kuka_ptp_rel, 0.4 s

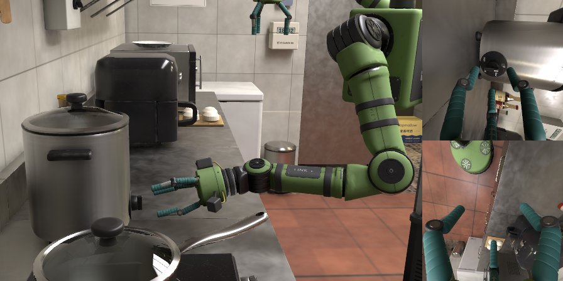R joints 126 1 -93 75 -54 97 -105, 407 71 1301, 0 0 -100, 0 100 0, 102. L joints -33 10 30 113 -47 -28 15, 326 571 962, 63 75 -19, -28 45 85, 58. Torso joints 847. Camera -397 1229 1362, 63 -73 -26, -75 -66 2

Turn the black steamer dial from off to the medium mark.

R: PTP_REL {A1 -0.01, A2 -0.10, A3 -0.02, A4 -0.13, A5 0.00, A6 0.02, A7 -0.04}
L: PTP_REL {A1 4.00, A2 3.68, A3 0.31, A4 -5.98, A5 1.40, A6 0.99, A7 0.14}
